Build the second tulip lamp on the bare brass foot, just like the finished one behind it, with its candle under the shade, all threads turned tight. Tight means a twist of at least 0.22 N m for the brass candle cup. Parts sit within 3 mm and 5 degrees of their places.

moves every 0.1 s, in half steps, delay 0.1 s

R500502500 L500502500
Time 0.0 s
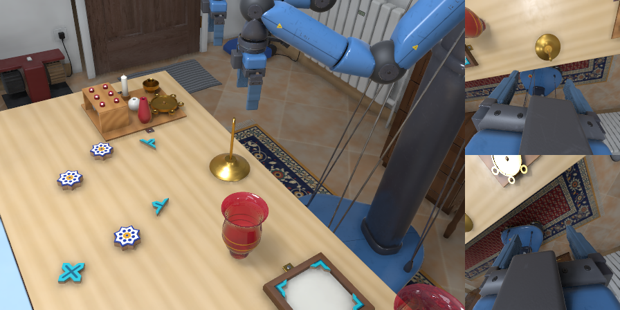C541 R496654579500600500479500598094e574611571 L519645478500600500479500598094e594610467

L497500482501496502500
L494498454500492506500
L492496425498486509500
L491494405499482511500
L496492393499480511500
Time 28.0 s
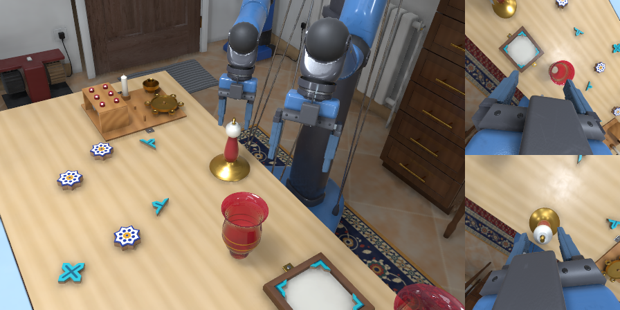C541 R513670482496597475402501518066e528616576 L540633402490594467404500529094e578615485

R515526595502526499500
R513538602501530498500
R506540600501532498500
R492538593502534499500
R476534587502536499500
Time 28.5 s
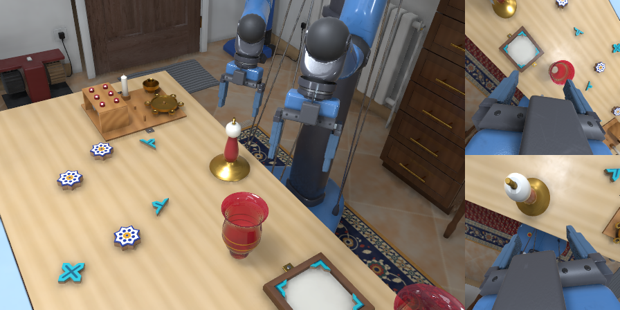C541 R516675508491597478410501543094e532620600 L540633403490594467404500529094e578615485

R459528577501536498500
R443522567503536497500
R432518556504536499500
R423514546502536499500
R416512541502538499500
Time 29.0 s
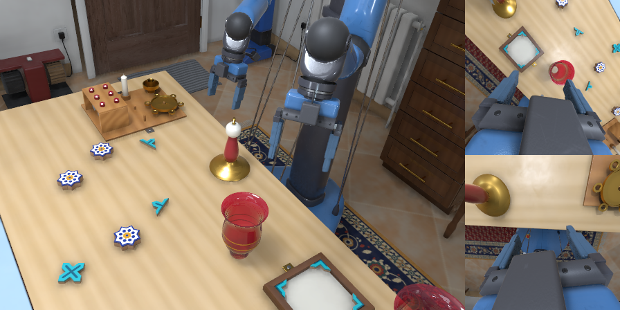C541 R503682528486598484430502572094e536619613 L540633403490594467404500529094e578615485

R414512542502538499500
R414510542502536499500
R414508542504536501500
R414510542504536501500
R414510542502536499500
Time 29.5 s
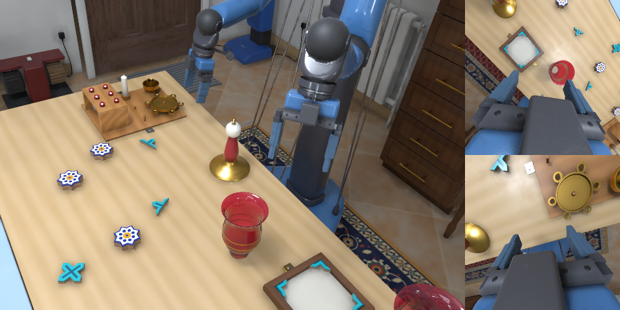C541 R480684540483598491460502592094e538619609 L540633403490594467404500529094e578615485

R419510538502534499500
R428508534502530499500
R443506528502524499500
R462504519502516501500
R476504511502510501500
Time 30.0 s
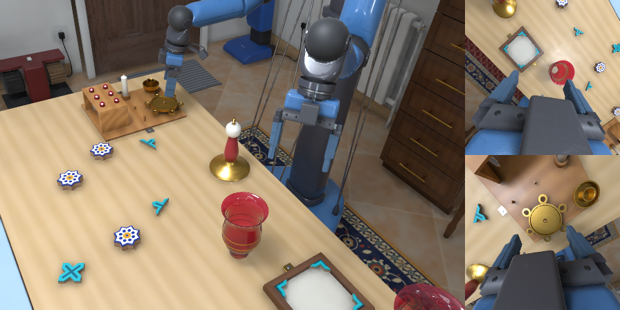C541 R460686550483599497489501599094e532620601 L540633403490594467404500529094e578615485

hold
hold
hold
hold
hold
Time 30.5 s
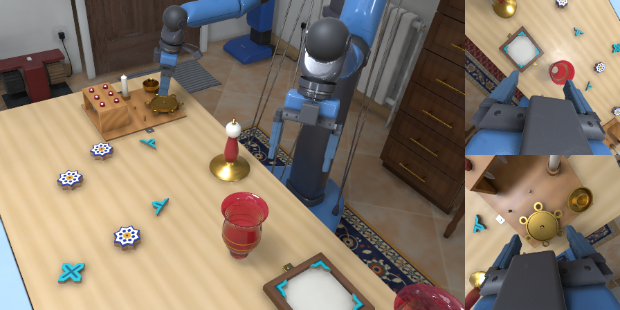C541 R457687552482598499494500600094e530620600 L540633403490594467404500529094e578615485

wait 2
R499522498
R499542498
R499552498
R499556498
R500548500
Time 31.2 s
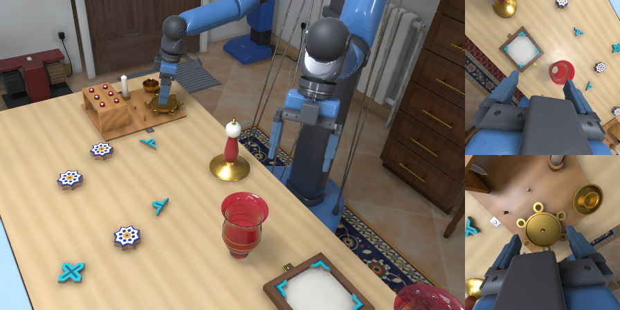C541 R457696551483598499494500600094e529620599 L540633403490594467404500529094e578615485

R500536500
R500528500
R502522499
R502514499
R500506500
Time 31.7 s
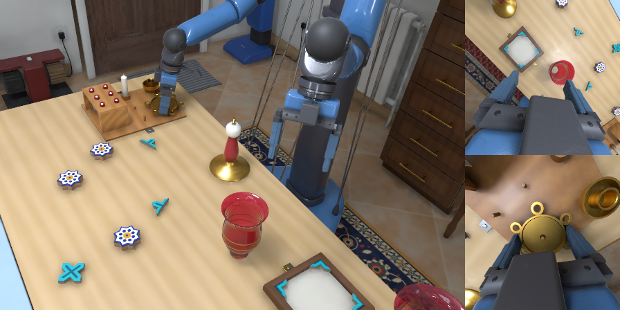C541 R457704551483598499494500600094e527620597 L540633403490594467404500529094e578615485

hold
R500502500500500500495
hold
hold
R500502500500500500495
hold
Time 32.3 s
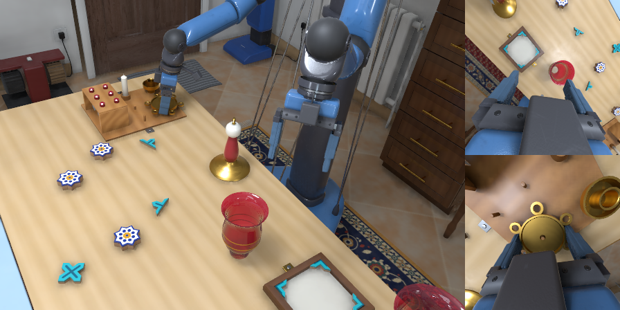C541 R457704551482598499494500600089e527620597 L540633403490594467404500529094e578615485

R500502500500500500495
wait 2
R500474500
R501448498500498500500
R515436479500490500500
R534432458500482500500
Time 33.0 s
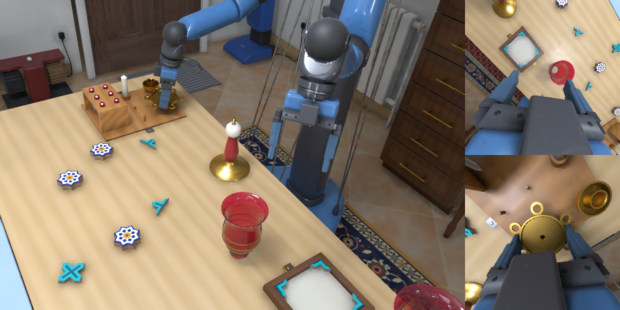C541 R457697550483598499492500600089e528620598 L540633403490594467404500529094e578615485

R548436441500476500500
R554446432500472500500
R555452427500470500500
R557452427499468498500
R557452427499468498500
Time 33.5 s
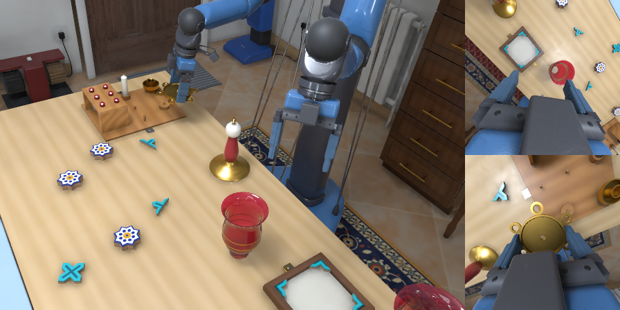C541 R471680533483598495467499595089e530620599 L540633403490594467404500529094e578615485

R559452426500468500500
R559450426498468501500
R559450426498468499500
R559454426499470498500
R558456424500468500500
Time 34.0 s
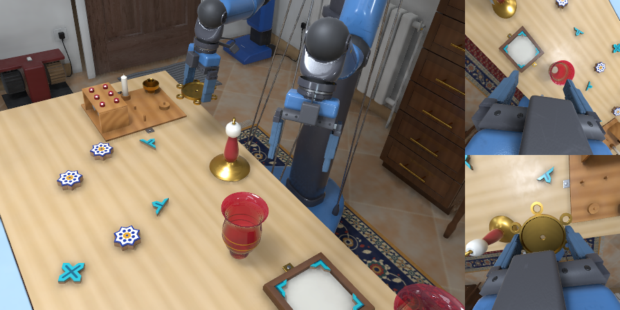C541 R487666513485598490441500580089e528619593 L540633403490594467404500529094e578615485

R560462422500466500500
R564470421499466498500
R566480420499466498500
R564488423500466500500
R557494433498472501500
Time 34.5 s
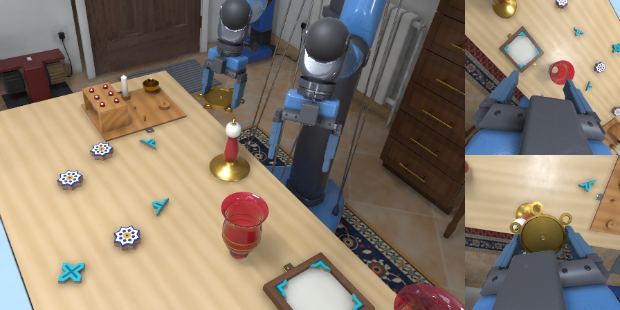C541 R504658491490599486418499557089e527616578 L540633403490594467404500529094e578615485

R545502444498476499500
R525514469499486498500
R510524489500496500500
R502518499
hold
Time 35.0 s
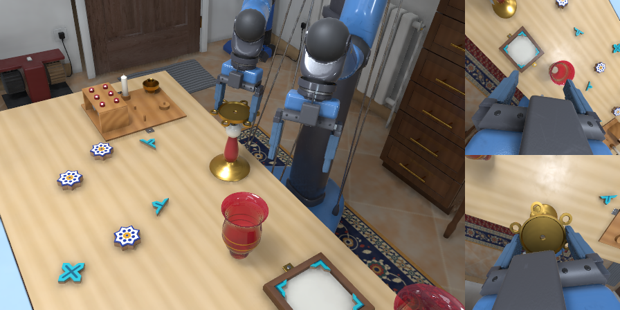C541 R512661481492599485411499545089e528614569 L540633402490594467404500529094e578615485

hold
hold
hold
hold
hold
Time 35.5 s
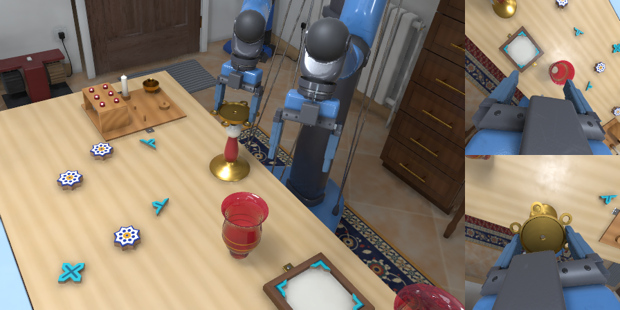C541 R512661481492598485411499545089e528614569 L540633403490594467404500529094e578615485

hold
R500504500
R500510500
R500512500
R500512500
R500510500
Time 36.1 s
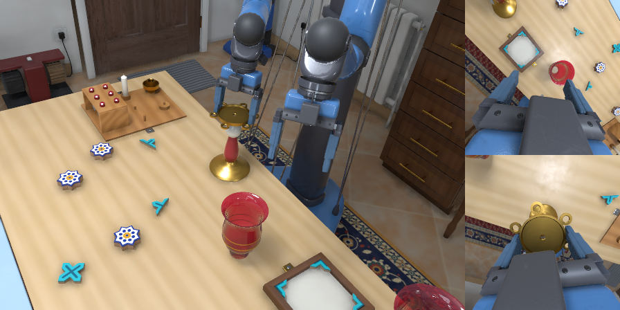C541 R512663481492598485411499545089e528614569 L540633403490594467404500529094e578615485

R500510500
R501512502
R501512502
R500512500
R500510500
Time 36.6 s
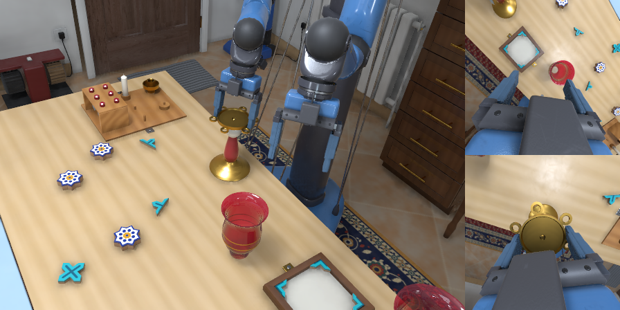C541 R512667481492598485411499545089e528614569 L540633403490594467404500529094e578615485

R500510500
R501512502
R501510502
hold
hold
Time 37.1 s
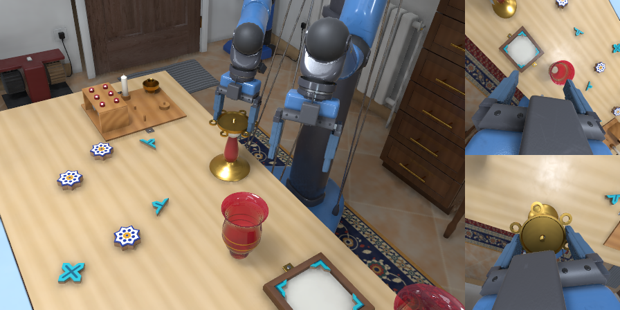C541 R512669481492598485411499545089e528614569 L540633403490594467404500529094e578615485

R502502499500500500510
hold
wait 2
R500498500
R500476500
R498452501500500500495
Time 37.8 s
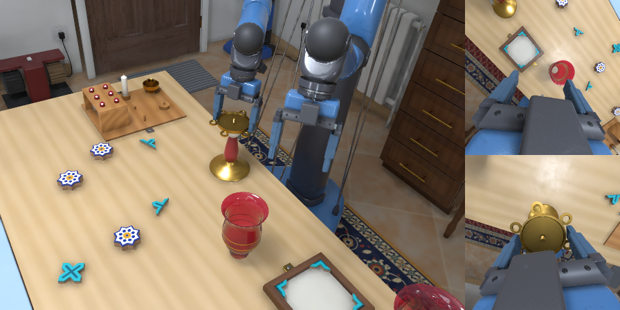C541 R512669481492598485411499545094e528614569 L540633403490594467404500529094e578615485

R497436505
R490438515500504500500
R466474544501512498500
R447510572503518497495
R437530583503520497500
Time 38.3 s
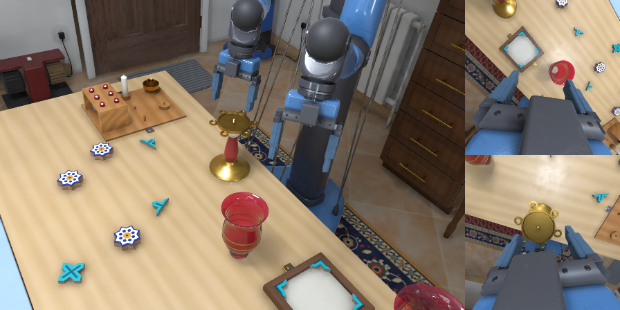C541 R509655486492599485413500549089e527615572 L540633402490594467404500529094e578615485

R436534586503520497495
R437532583503520497500
R439532581503522497495
R441532580503522497500
R439532583505520497500
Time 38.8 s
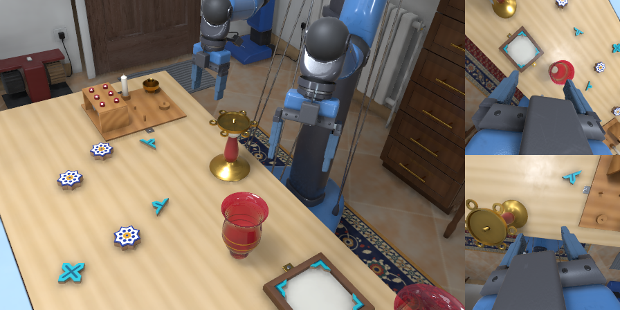C541 R491663509493599489424502565074e526619588 L540633403490594467404500529094e578615485

R437532583505520497500
R437532583503522497500
R439534583503522497500
R439532583504520499500
R439532583504520499500
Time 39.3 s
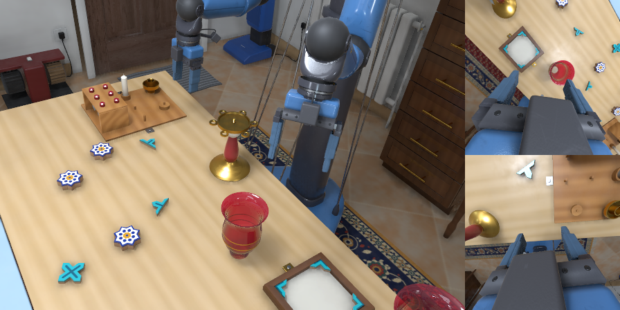C541 R474671532496600493439503579074e528620597 L540633403490594467404500529094e578615485

R437532581503520497500
R437532581503520497500
R437532581504522499500
R439532581506522498500
R439530581505520497500
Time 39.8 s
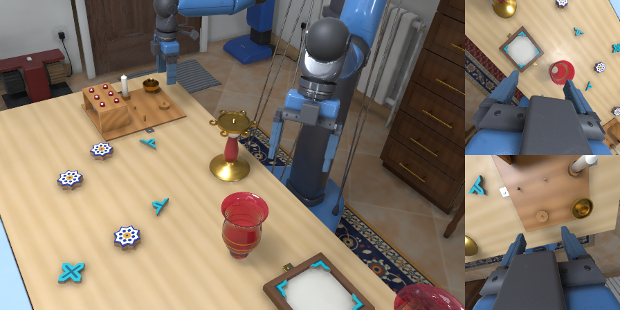C541 R457680555498600496456502590074e527620598 L540633403490594467404500529094e578615485

R445526571504516499500
R454522558504514499500
R466518544504512499500
R477512529502508499500
R489506513
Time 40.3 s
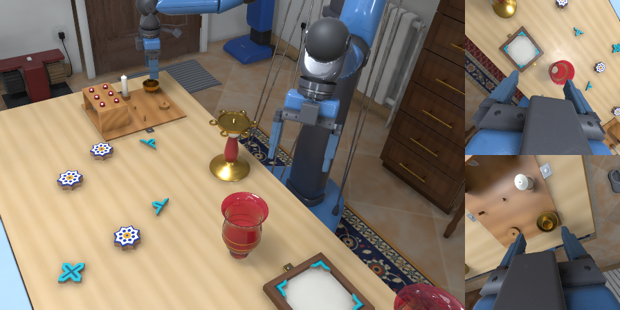C541 R444686573500600499470501595074e520619597 L540633403490594467404500529094e578615485

R497502503
hold
hold
hold
hold
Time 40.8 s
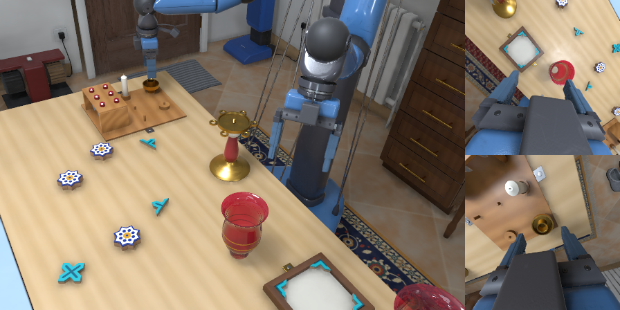C541 R443687575500600500472500596074e518619597 L540633403490594467404500529094e578615485

hold
R502528499
R502554499
R500560500
R500554500
R500542500
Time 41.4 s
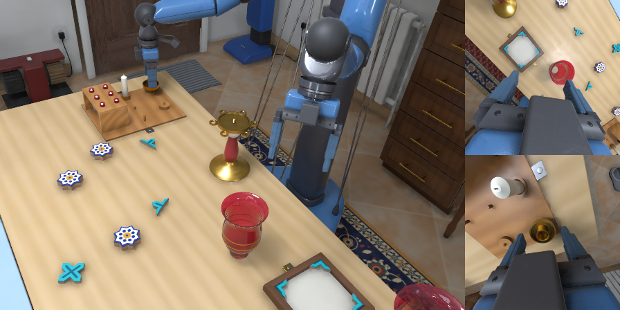C541 R443697575501600500472500596074e517618597 L540633403490594467404500529094e578615485

R500528500
R500516500
hold
hold
R500502500500500500495
hold
